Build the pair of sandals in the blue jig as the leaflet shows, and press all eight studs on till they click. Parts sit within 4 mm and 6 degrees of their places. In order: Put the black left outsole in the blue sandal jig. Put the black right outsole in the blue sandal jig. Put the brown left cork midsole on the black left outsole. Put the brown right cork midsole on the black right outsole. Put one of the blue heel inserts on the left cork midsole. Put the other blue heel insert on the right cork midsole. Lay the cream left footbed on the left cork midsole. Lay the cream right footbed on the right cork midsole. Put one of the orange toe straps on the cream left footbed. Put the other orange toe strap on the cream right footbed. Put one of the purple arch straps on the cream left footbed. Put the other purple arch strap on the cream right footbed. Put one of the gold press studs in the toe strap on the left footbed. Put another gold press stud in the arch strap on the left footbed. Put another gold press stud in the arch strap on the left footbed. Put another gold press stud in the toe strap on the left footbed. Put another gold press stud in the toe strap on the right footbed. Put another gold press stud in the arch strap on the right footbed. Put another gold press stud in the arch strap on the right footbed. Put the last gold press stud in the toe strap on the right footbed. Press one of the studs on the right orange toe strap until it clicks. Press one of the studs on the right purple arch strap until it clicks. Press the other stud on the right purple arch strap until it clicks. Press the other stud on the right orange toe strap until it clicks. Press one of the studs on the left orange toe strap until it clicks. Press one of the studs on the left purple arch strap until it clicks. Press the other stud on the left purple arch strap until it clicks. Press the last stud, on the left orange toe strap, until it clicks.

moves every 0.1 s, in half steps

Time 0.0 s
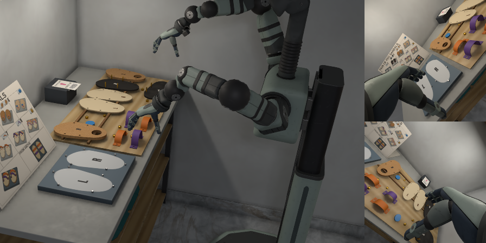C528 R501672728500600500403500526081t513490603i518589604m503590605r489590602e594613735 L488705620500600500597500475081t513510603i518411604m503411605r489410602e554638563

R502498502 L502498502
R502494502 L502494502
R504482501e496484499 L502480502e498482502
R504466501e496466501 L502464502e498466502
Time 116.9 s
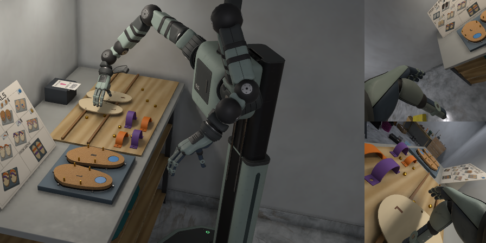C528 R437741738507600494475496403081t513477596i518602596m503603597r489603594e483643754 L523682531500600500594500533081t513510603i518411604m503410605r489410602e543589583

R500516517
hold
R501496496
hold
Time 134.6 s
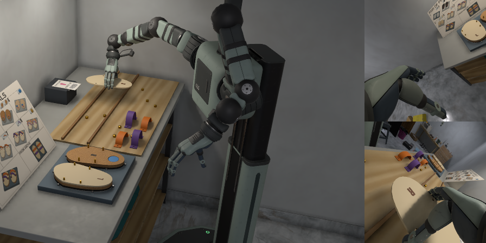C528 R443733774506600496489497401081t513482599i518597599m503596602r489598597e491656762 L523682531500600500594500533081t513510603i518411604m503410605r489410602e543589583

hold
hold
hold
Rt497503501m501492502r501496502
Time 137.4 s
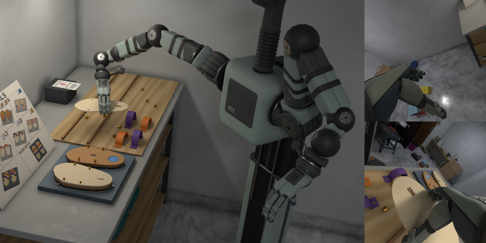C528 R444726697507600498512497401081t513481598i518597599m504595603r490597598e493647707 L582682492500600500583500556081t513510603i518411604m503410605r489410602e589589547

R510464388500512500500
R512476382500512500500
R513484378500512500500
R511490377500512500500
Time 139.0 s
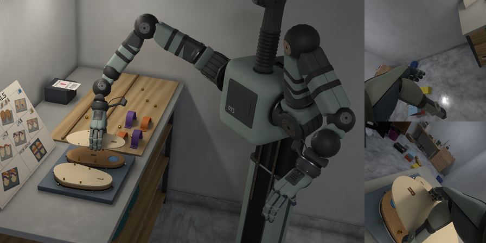C528 R448731635507600496491497400081t513481598i518597599m504595603r490597598e483628674 L582682492500600500583500556081t513510603i518411604m503410605r489410602e589589548

R503498500
R504498498
Rt497504501i501494503r501495502
hold
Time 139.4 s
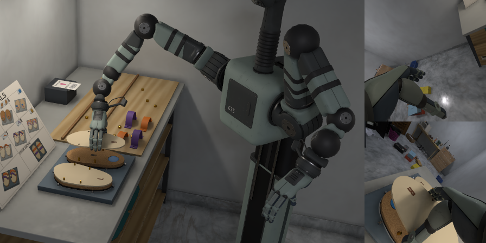C528 R448731635507600496491497400081t513481598i518597599m504595603r490597598e483628674 L582682492500600500583500556081t513510603i518411604m503410605r489410602e589589547

hold
R501526498500500503500
R502554497
R503556500499500502500
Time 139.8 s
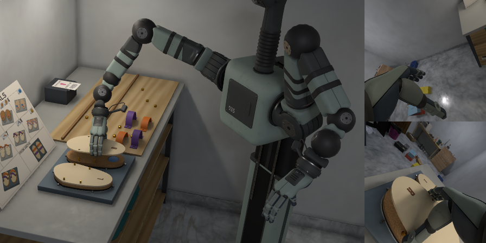C528 R448738634506600496492497400081t514481599i519597599m504595603r490597598e481632673 L582682492500600500583500556081t513510603i518411604m503410605r489410602e589589547

R500542500
R503526500
R503514500500500503500
R503508500
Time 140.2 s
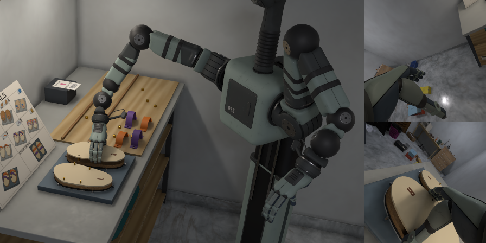C528 R448744634505600496492496400081t514481599i519597599m504595603r490597598e479638672 L582682492500600500583500556081t513510603i518411604m503410605r489410602e589589548

R503510500
R503512500
R502512501
R502508501
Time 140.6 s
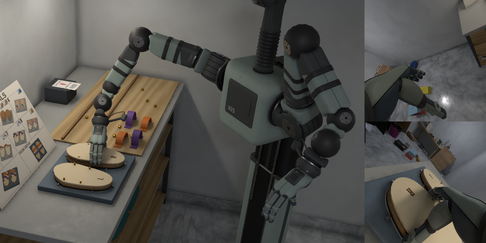C528 R448746634504600496492496400081t514481598i519597599m504595602r490597598e479640672 L582682492500600500583500556081t513510603i518411604m503410605r489410602e589589548

R503504500
hold
hold
R503470500
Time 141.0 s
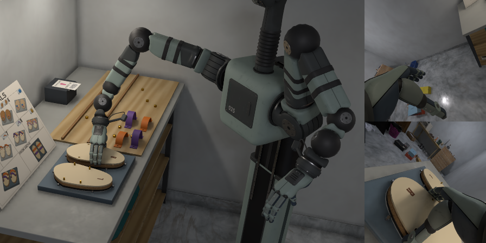C528 R448746634504600496492496400081t513481598i519597599m504595603r490597598e478641672 L582682492500600500583500556081t513510603i518411604m503410605r489410602e589589547

R503438500
R503422500
R505430504
R503456502
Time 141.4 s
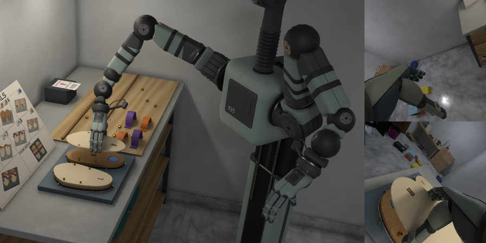C528 R448731634504600496492496400081t513481598i519597599m504595603r490597598e482629673 L582682492500600500583500556081t513510603i518411604m503410605r489410602e589589548

R502484501
hold
hold
R500526500499500494500
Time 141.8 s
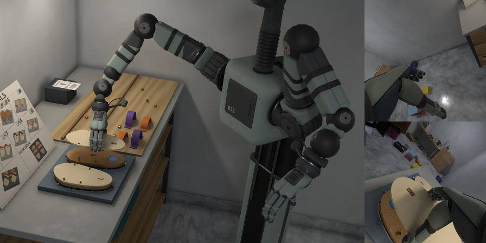C528 R448731634504600496492497400081t513481598i519597599m504595603r490597598e483627673 L582682492500600500583500556081t513510603i518411604m503410605r489410602e589589548

R502552501497500490500
R502554501496500492500
R500540500498500496500t498504502i499493503
R500526500
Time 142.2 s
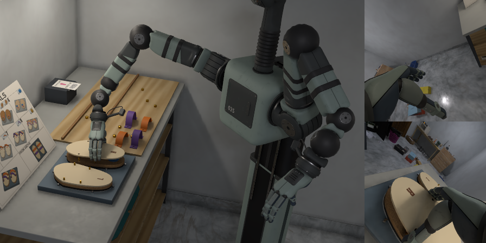C528 R448742634511599495492495400081t513481598i518597600m504595603r490597598e479638673 L582682492500600500583500556081t513510603i518411604m503410605r489410602e589589548

R503516500
R503512500
R503512500
R503512500
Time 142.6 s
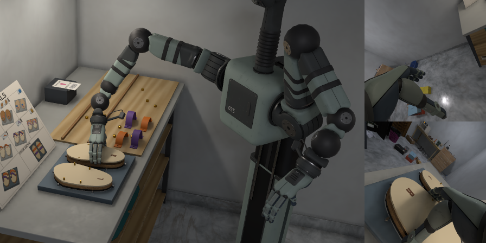C528 R448745634510599495492495400081t513480598i518596600m504594603r490596599e478641673 L582682492500600500583500556081t513510603i518411604m503410605r489410602e589589548

R502510501
R502506501500500500500
hold
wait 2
R502500501t498503501i500497501m500497501r500498501
